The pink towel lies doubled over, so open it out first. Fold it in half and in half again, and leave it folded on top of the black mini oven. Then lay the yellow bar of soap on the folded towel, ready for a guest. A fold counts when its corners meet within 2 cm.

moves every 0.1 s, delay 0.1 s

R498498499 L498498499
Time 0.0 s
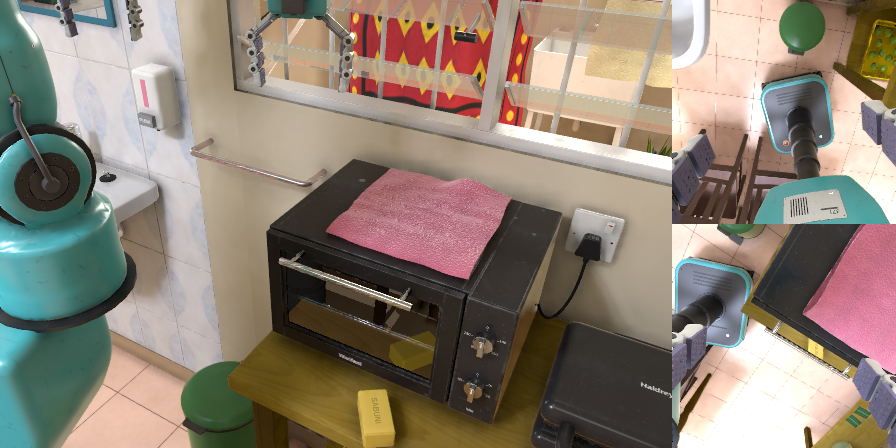C533 R485569461500600500599500484116e411480389 L390567520500600500599500484116e338484428

R498500499 L498501499
R498506499e501507501 L498506499e501508502
R499514499e501515501 L499514499e501516502
R499523499e501523501 L499523499e501524502
R499530499e502527502 L499530499e501528502
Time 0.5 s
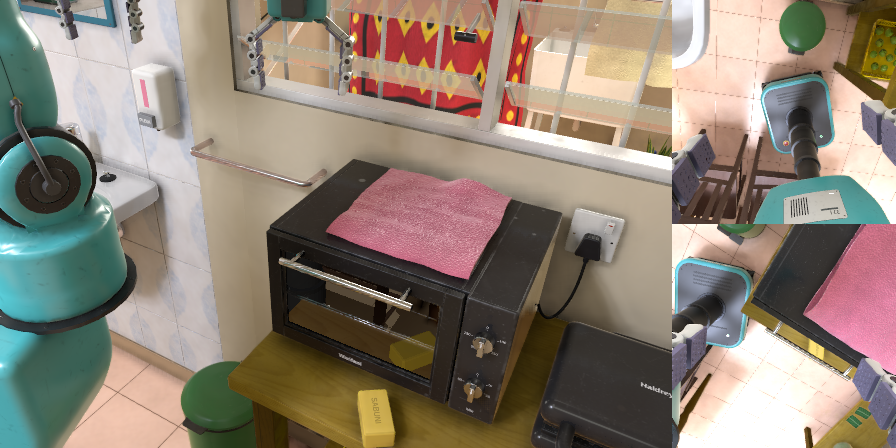C533 R485571461500600500599500484116e411481389 L390569520500600500599500484116e339485429

R498531499e502528502 L499532499e501529502
R498530499e501528501 L498530499e501529502
R498527499e501528501 L498527498e501529501
R498526498e501529501 L498526498e500529501
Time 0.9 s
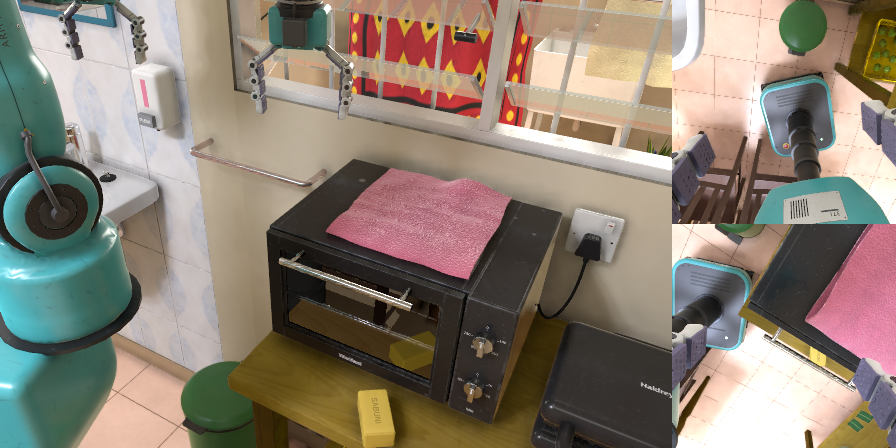C533 R485581461500600500599500484116e411490389 L391579520500600500599500484116e339494429

R499526498e501529501 L498526498e500529501
R499526499e501529501 L499527499e501529502
R499527499e501528501 L499527499e501529502
R499526499e501528501 L499526499e501529502
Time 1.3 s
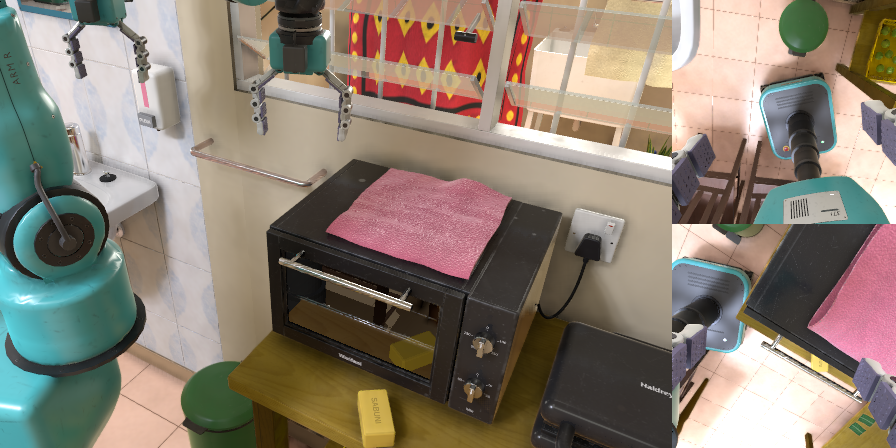C533 R485590461500600500599500484116e411499389 L390587520500600500599500484116e339503429

R498526499e501528501 L498526499e501529501
R498523499e500529500 L498524499e500529501
R498518499e499527499 L498519499e500527500
Re499519499
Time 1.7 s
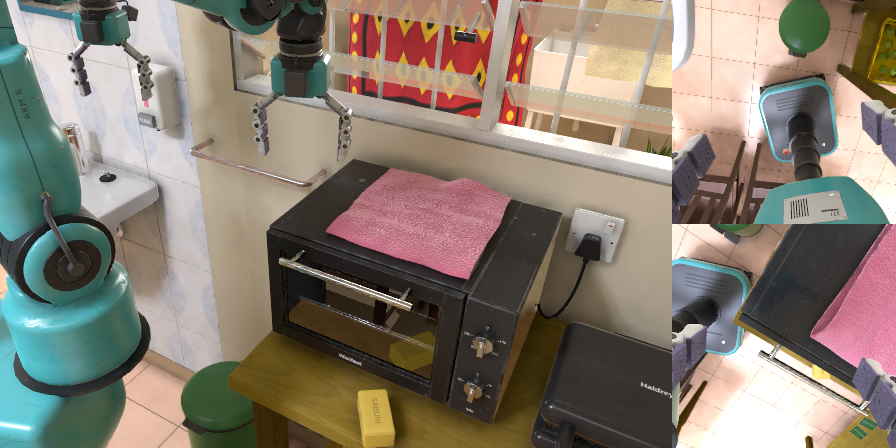C533 R485599461500600500599500484116e411507389 L390596520500600500599500484116e339512429

R499504499
hold
hold
hold
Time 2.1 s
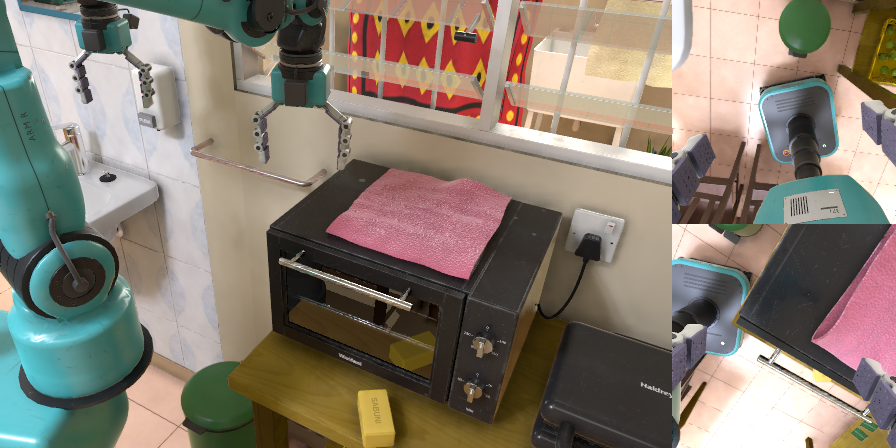C533 R485602461500600500599500484116e411512389 L390599520500600500599500484116e338516428

hold
R506499500501501500496 L511499499502503499496
R515498502502501500490 L524499499504506499490
R527499505503502499500 L543499499506510498500
R537500507504503499483 L557500499508513498493
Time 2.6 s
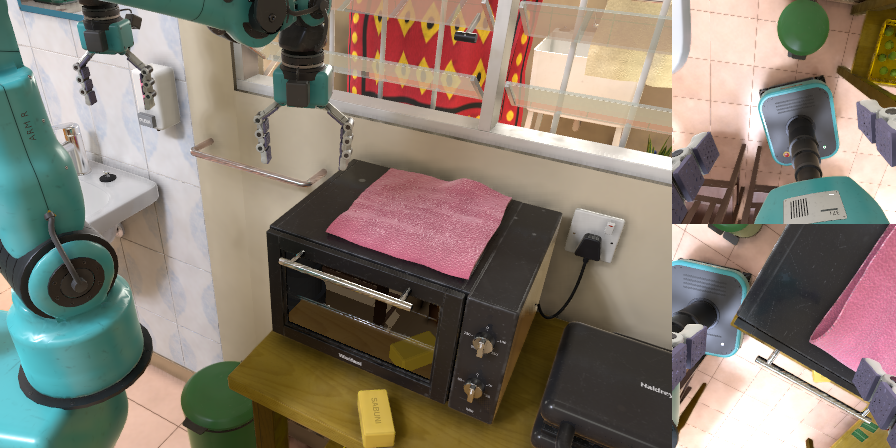C533 R486602461500600500599500484116e412512390 L393599520500600501598500482107e339516429

R544501508505503499500 L567501497509515497500
R547501509505504499493 L571502495510517497493
R548501509506504499500 L573502492510517496500
R547501508506504498492 L573502491510518495493
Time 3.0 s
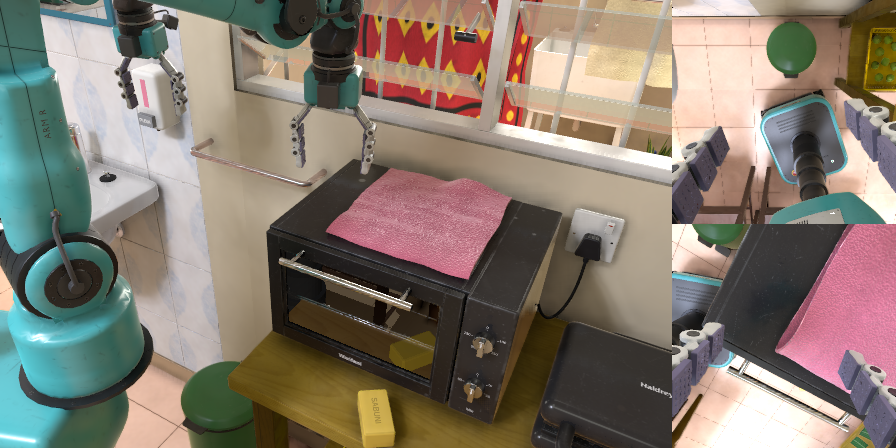C533 R499602464500600505598501481092e419512395 L412600520503599510595500468093e345518430

R548502507506504498500 L573503490510518494500
R547502506506504498493 L573504490510518493493
R547503506505504498500 L573505490510518493500
R548504505505504498493 L573506491509518493492
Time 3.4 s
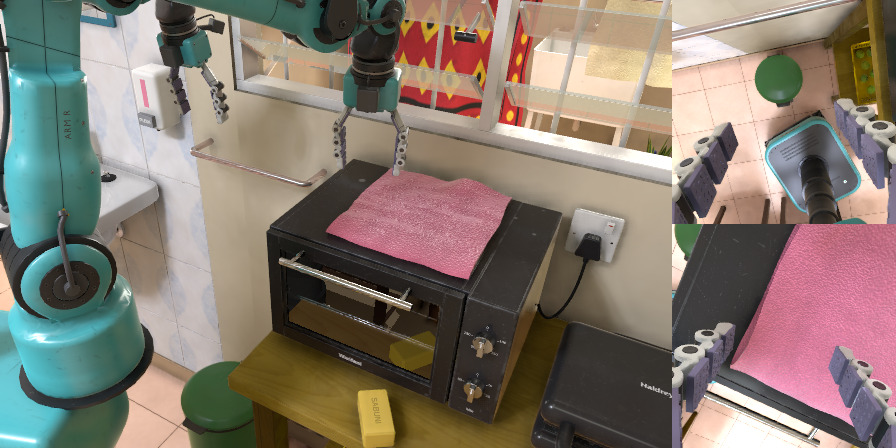C533 R514603467502599511597501476078e428514401 L435601517510598519587500450080e353521432

R548505505505503498500 L573506491509518492500
R548505505506503498492 L573507491508518492493
R548505505506504498500 L573507491508518491500
R548505505506504498493 L573507491508518491493
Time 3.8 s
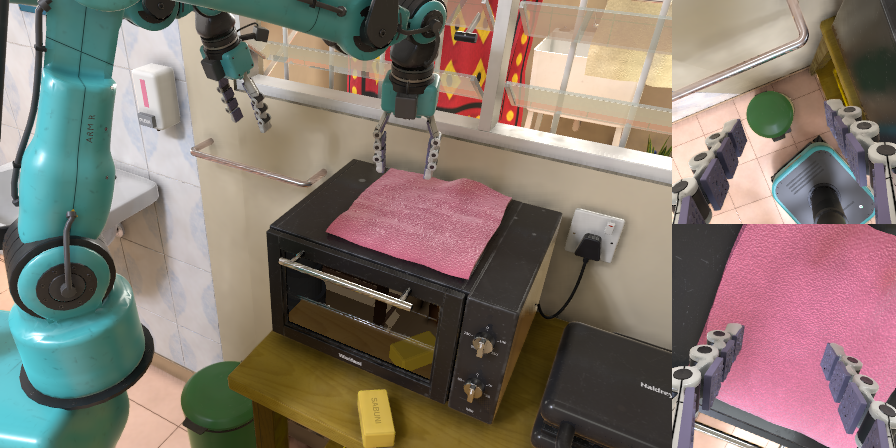C533 R530605469503599516596501473064e438517405 L459604514522594525575500434066e362525433

R548506505505504498500 L572508491508518490500
R548506505505504498492 L573508491507518490493
R548507505506504498500 L573509492507518490500
R548508505506504498493 L573509492506518490493
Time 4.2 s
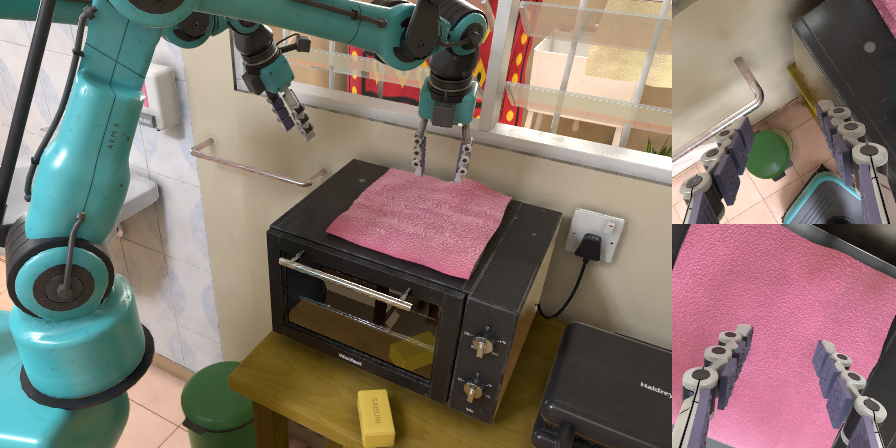C533 R544607470505598521595502469054e449522409 L479606512533590527563500422056e371532436

R548509505506504498500 L572511492506518489500
R548510505505504497494 L571512492505518489494
R546511505505504497500 L569513493504517489500
R543511504505504497497 L565513494504516490497
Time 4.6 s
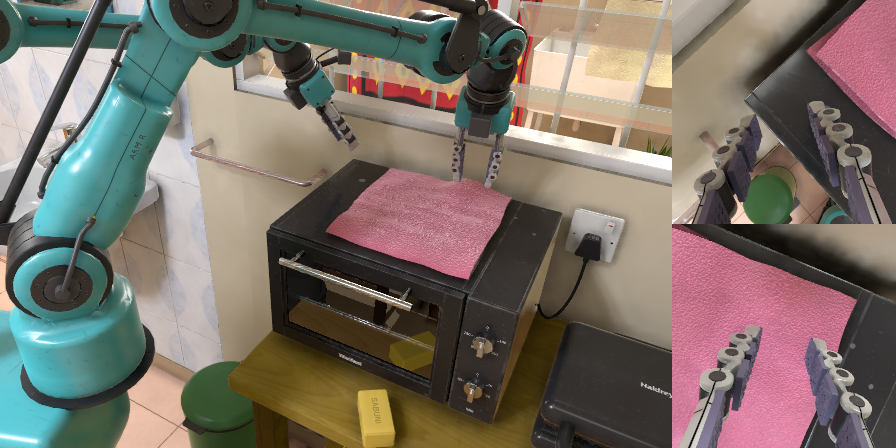C533 R561611472508596527594502465037e460528412 L505611509549584524545500410040e383543439

R536510503504503498500 L553511495503514491500
R527507502503502498500 L540509496503511493500
R515503501502501499500 L523504497
hold
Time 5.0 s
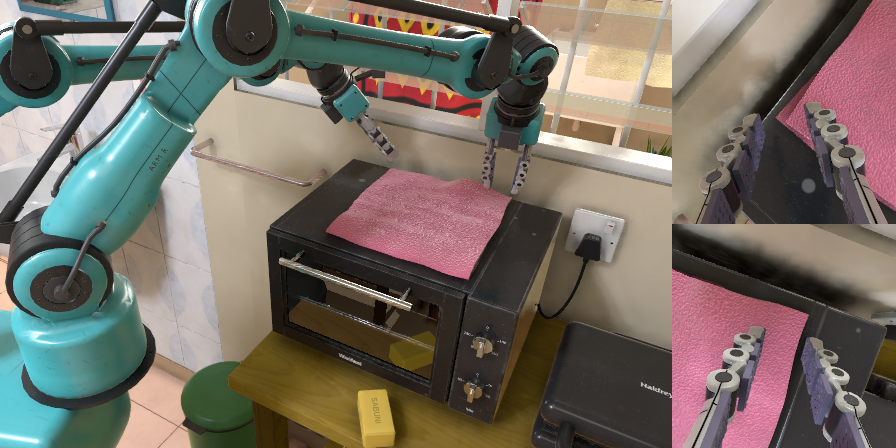C533 R574615474511594531592502462034e469536414 L525615508560578518530500404037e392557443

L501499499500501498500
hold
hold
hold
